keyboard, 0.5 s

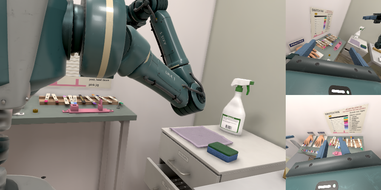R -119 -41 874, -67 36 65, 71 5 71, 35. L -519 46 741, 62 18 77, 78 -4 -62, 110. Camera 318, 3 22 98, 99 -13 0

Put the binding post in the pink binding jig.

R> d20 f91 w59 k6 e5 l5 x1
